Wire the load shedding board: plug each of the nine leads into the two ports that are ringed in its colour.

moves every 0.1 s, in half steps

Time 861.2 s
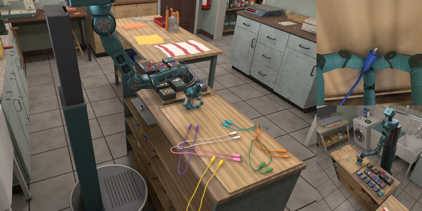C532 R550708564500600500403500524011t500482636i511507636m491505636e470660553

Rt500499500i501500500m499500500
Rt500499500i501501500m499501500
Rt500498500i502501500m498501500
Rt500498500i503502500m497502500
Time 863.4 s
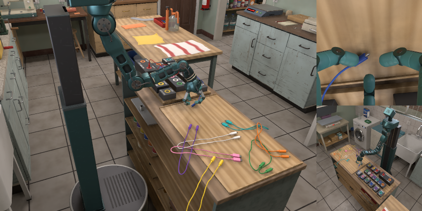C532 R550699564500600501403500524034t500474636i522513636m479512636e471660553

hold
hold
hold
R500482500501502498500
R502466501500504496500t500502499i497498499m503498499
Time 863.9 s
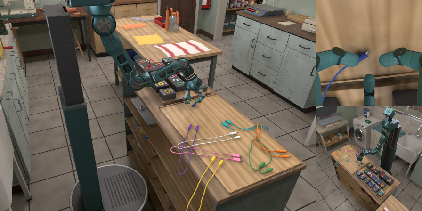C532 R550697564500600501403500525034t500474636i522513636m479512636e472659554

R512466509495508507500t500502500i499499500m501499500
R521474519490514522500t500501500
R529484524484516530500t500502500i497498499m503498499
R530496527481514533500t500499500i500500501m500500501
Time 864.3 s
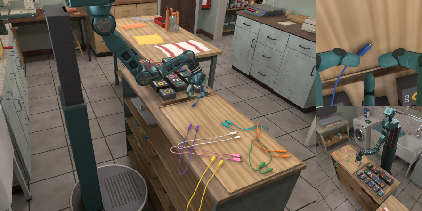C532 R554691567488599494406490533030t500476636i520512636m480511636e484652559

R530502527480510531500t500502499i498499499m502499499
R527502525480506524500t500501501i500500501m499500501
R523506524480504518500t500501500i498499499m502499499
R518512520482504512500t500503499i496498498m504498498
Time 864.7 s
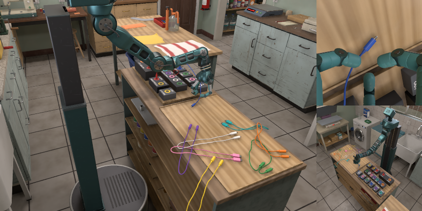C532 R559692572468593481412478542028t500477636i519511636m481511636e500636568

R505520508486502508500t500500501i500500501m499500501
R494526498491502507500
R493518495t500499501
R497506497498500499500
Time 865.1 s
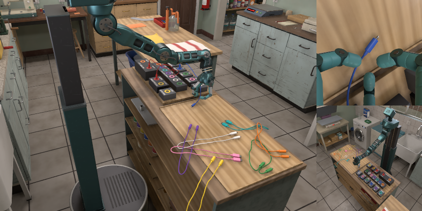C532 R559696573462589474414476545027t500478637i519511636m481511636e506627572

hold
R499500502500500500500
R499500502
hold
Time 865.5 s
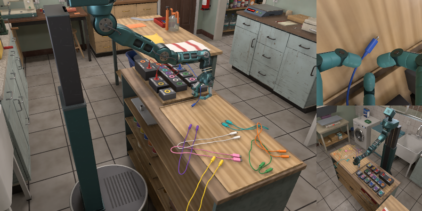C532 R559696573463589474414477545028t500478636i519511637m481511637e505628572

R497504497
R483524487500508500500
R471544480500514500500
R478544485500510500500
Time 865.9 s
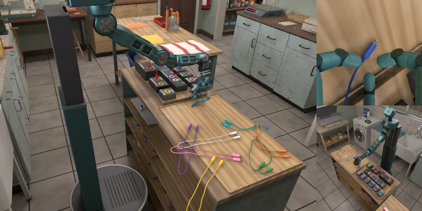C532 R556701570461589476416477549028t500478636i519511637m481511637e503632570

R491534495
R498524499
R500516500
R500508500
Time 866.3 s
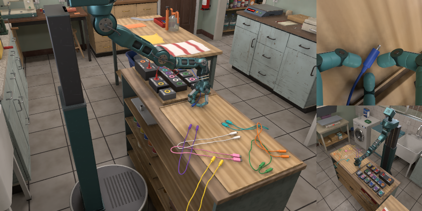C532 R555706570461589477417477550027t500478636i519511637m481511636e504631570

hold
hold
Rt500503501i497499500m502499501
Rt500505501i496497500m504498501
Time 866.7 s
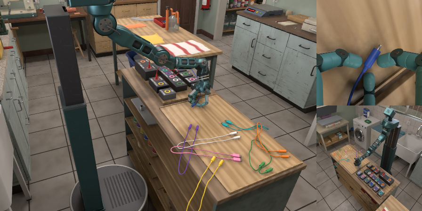C532 R555706570461589477417477550025t500480636i518510637m482510636e504631570

hold
Rt500504500i495497500m504498500
Rt500504500i501500500m505497500
Rt500504500i501500500
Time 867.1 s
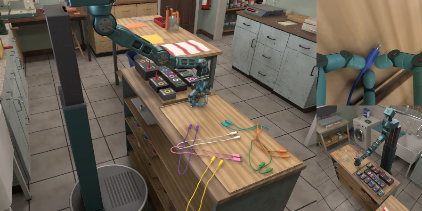C532 R555706570461589477417477550015t500485637i516509636m487508637e504631570

Rt500501500m505497500
Rt500498500m505497500
Rt500501499i497498499m503499498
Rt500504497i495497497m504498496
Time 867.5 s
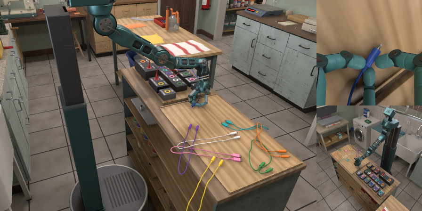C532 R555707570461589477417477550013t500485637i516509636m490506637e504631570

hold
R500498500t500504498
R500494500i498499500m502499498
R500488500
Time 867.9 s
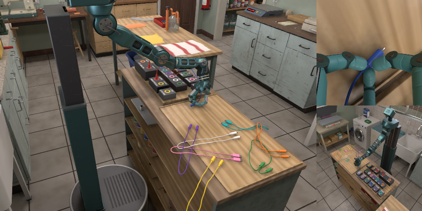C532 R555706570461589477417477550009t500487636i512507633m491505635e503631570

R500484500m502499499
R500478500t500501500i500500501
R500474500
R500468500
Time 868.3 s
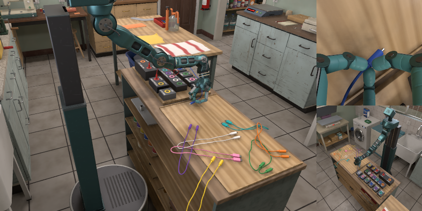C532 R555701570461589477417477550008t500488635i512507635m491505635e502634569

R498466499
R498478499
hold
hold
hold
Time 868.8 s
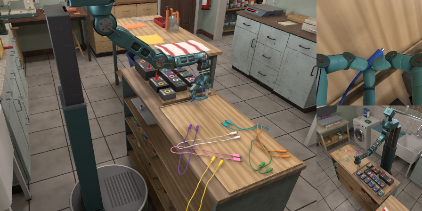C532 R555697570461589477417477550008t500488636i512507635m491505635e501635569

R502472511497500501500t500502499i499499499m503498498
R503442527495498502500t500504498i496498498m505497497
R503424548494494498500t500505497i495497496m507496495
R500420566496492494500t500506496i493496496m509495494
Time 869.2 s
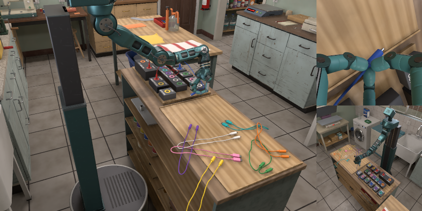C532 R555687575462589473416478549005t500489635i510506633m491505636e502632573

R498418578497488486500t500506497i495497498
R494422583502486477500t500505497i498499500m507496495
R484434586510484468500t500506497i498499500m509495494
R477446588519484462500t500508496i496498498m511494492
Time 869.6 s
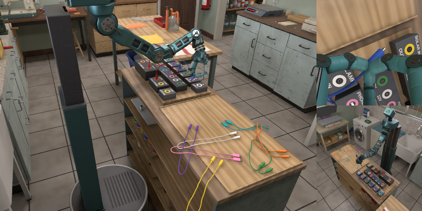C532 R554670593481594473409493540002t500490636i507504632m491505636e496633582

R471460585527486459500t500509495i495497497m512493491
R468472582534486457500t500510493i493496495m514492489
R465480581539484459500t500512491i491495493m516491486
R463486578540484462500t500513491i490494492m518490485
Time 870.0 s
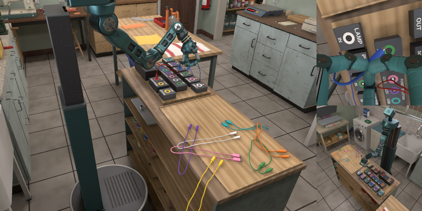C532 R549663612514599496406514530001t500490636i506503632m491505637e482644584

R463492578542480465500
R461498579541476466500
R457500584540472468500t500514490i490494491m518489484
R455502590539468472500
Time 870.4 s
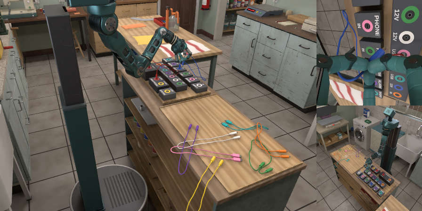C532 R540662631536588530407531520000t500490637i506503633m492505637e467655578

R451504593536468478500t500513490i491495492m517490485
R449506594534470483500t500514490i489494491m519489484
R447510593530472488500
R445514592526472493500
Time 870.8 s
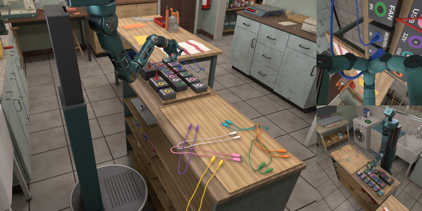C532 R529662653537572559409541509000t500491637i506503633m492505638e458660573

R440518588522472498500t500514489m519489483
R436524583518474503500
R431538572512476507500
R433548558506478507500
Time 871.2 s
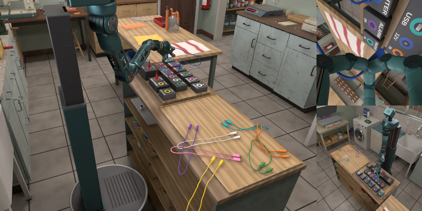C532 R515668672524563574408539496000t500491637i505503633m492505638e454660574

R451552537500484506500
R476550519495492507500t500513490i490494491m517490484
R491532507t500512491i492495493m516491486
Rt500511492i493496494m515491488
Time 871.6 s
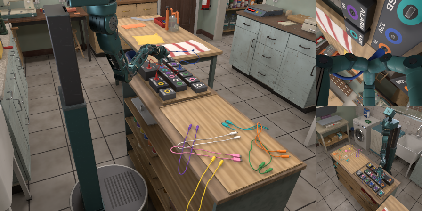C532 R507678677515565574407535488000t500491637i506503633m492505638e453660575

hold
hold
hold
hold
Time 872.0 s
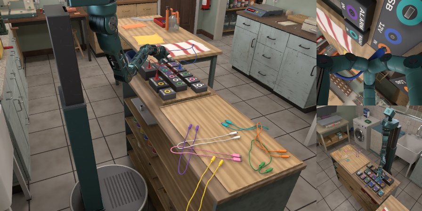C532 R507678677515565574407535488000t500491637i506503634m492505638e453660575

hold
hold
hold
hold
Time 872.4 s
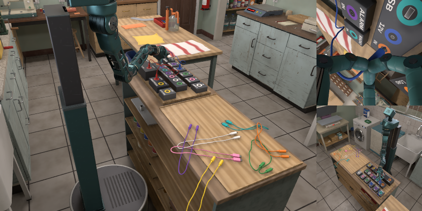C532 R508678677515565574407535488000t500491637i506503634m492505638e453660575

hold
R501504498
R505520491503500497500
R508534484504500495500
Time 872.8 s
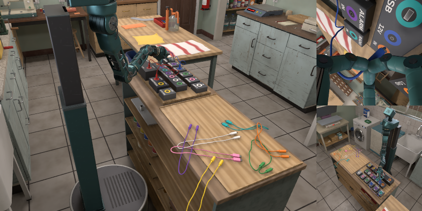C532 R508678677516565575407536489000t500491637i506503634m492505638e453661573

R503528493
R499514504
R496508511
R495508513
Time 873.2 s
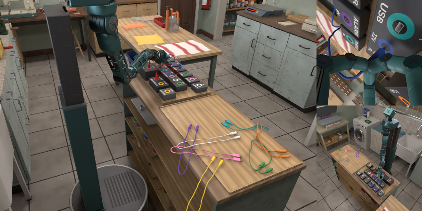C532 R508684676517563576408537489000t500491637i506503634m492505638e452661573

R496508511
R496506509
R499506504
R500510500
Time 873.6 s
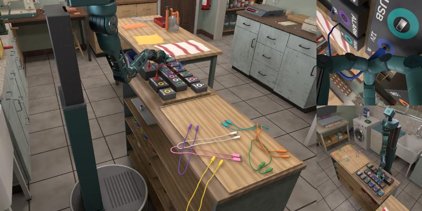C532 R508685678517563576408538489000t500491637i506503634m492505638e452661574

R501516498t500512491i491495493m516491486
R501522496500500500500t500514490i490494491m518490484
R501526496t500515489i488493490m519489482
R501530496
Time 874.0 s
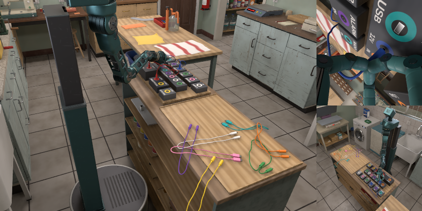C532 R508686678517562577408538489000t500491637i505503633m492505638e452661573

R501530498
hold
hold
R500522500
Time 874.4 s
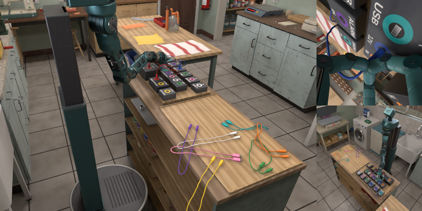C532 R508687678517562577408538490000t500491637i505503633m492505638e452661573

R502512501
R502502501
R502500501
hold
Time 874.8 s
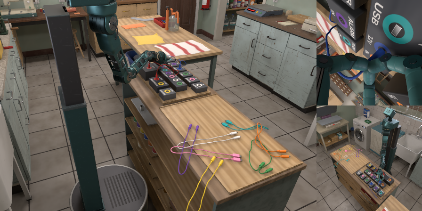C532 R508687678517563576408538489000t500491637i505503634m492505638e452661573

hold
hold
Rt500513490i490494491m517490484
R500500500t500504494i499499496m507496491
R500498500t500493498i509505501m495503497
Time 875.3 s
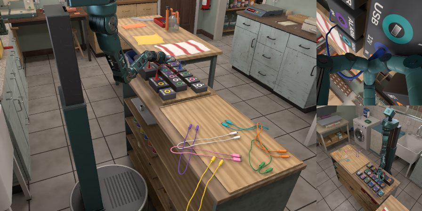C532 R508687678517563576408537489001t500490637i506503633m492505637e452661573

R500494500t500489499i512507503m491505499
R500490500t500488501m490506500
R501490498t500493501
R499486497t500498500m497502500
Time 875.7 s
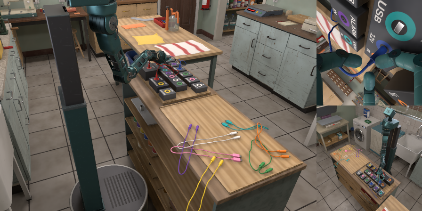C532 R508685678517563576408538489024t500479637i517510636m482510636e452661573

R500482496
R498472489t500501500
R496458481
R493444474
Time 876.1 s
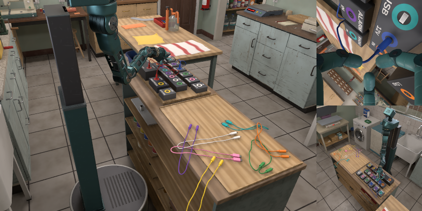C532 R507678675517563576408538489024t500480636i517510636m482510636e452661572

R493438469
R495458479
R498486493
hold
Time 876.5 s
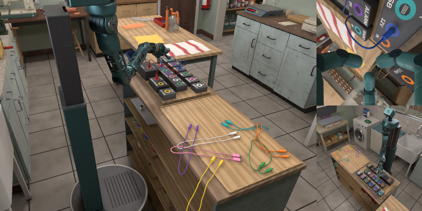C532 R506670671517563576408538489024t500480636i517510636m482510636e451662570

hold
hold
R507474488506502496500t500497500i503502500m498501500
R515452472509504493500t500492500i507504500m494504500
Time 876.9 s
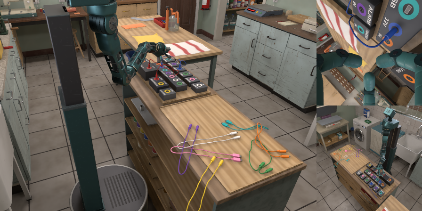C532 R507667669519561577409540491026t500478637i518511636m481511636e451662569

R531454441504510491500
R548468415497516490500
R554478403494520493500
R557484402491522495500
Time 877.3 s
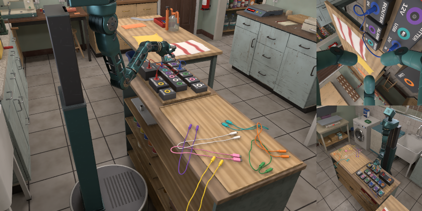C532 R518660651531561573411545501039t500472636i524514637m476514636e450664563

R556490404486522497500
R554492403484520498500
R556492404483522500500
R556494404482522502500
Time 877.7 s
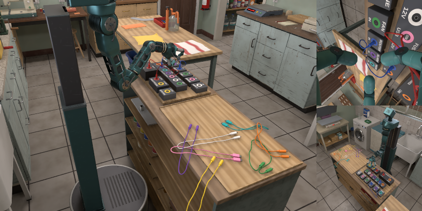C532 R530659629543568559412546510040t500472636i524514637m476514636e451665559

R557496402480522503500
R559498403479522505500
R558498405477522508500
R559496403476522512500
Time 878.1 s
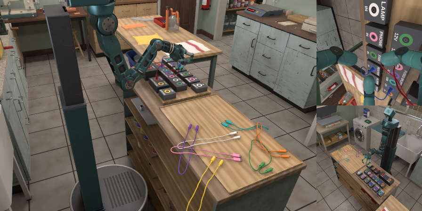C532 R543658607547579540412544517040t500472636i524514637m476514636e457663559

R558498405476520517500
R558500405479520522500
R559500403481522527500
R561500403481522531500
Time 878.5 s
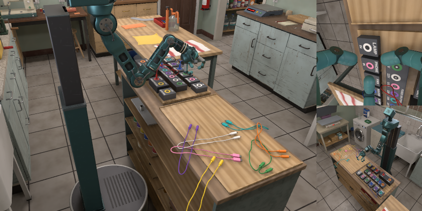C532 R556659585536591521408530525040t500472636i524514637m476514636e472658560

R562502402484520537500
R562504402485518539500
R562508402488514542500
R561512403490512541500
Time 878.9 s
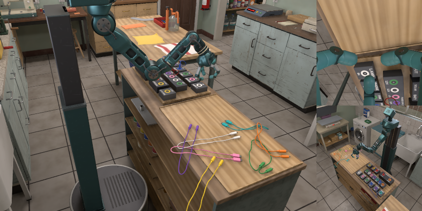C532 R568660563507599509406504535040t500472636i524514637m476514636e493646556

R561516403491508535500
R559522403494504528500
R556530404496502516500
R553538407496498505500
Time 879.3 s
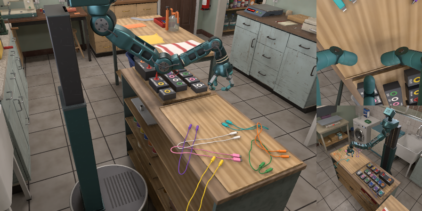C532 R580666541489599505408488537040t500472636i524514637m476514636e508631547

R552544409496496494500
R550548414495496485500
R541546432494496483500
R529540453496496483500
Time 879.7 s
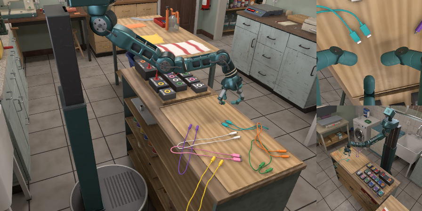C532 R590675524496600501406496535040t500472636i524514637m476514636e511626538

R515524478
R505510493
hold
R501500503
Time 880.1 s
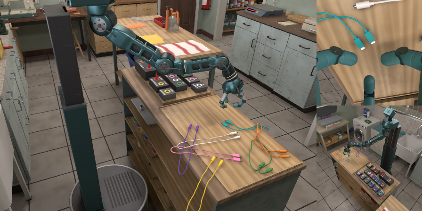C532 R591677522499600501406499534040t500472636i524514637m476514636e510627536

hold
R499510502e499516502
R500526500e499532502
R500540500e500544500
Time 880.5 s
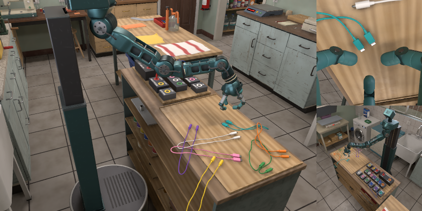C532 R591681522499600501406499534040t500472636i524514637m476514636e510630537

R502548501e500546500
R500556500e497548501
R500552500e497546501
R500542500e499544502
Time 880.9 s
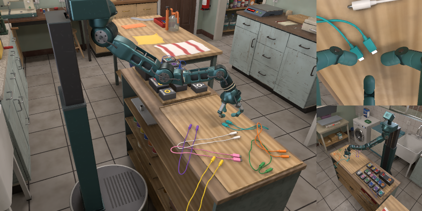C532 R591693522499600501406499534040t500472636i524514637m476514636e510640537

R500532500e500542500
R500516500e500528500
hold
hold
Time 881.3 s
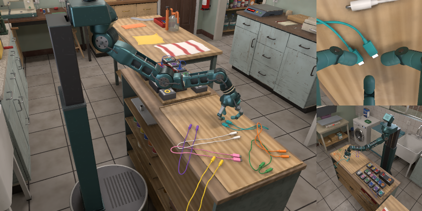C532 R592696522499600501406499534040t500472636i524514637m476514636e510646537

R499502502
hold
R500502500
R505522493498498499500
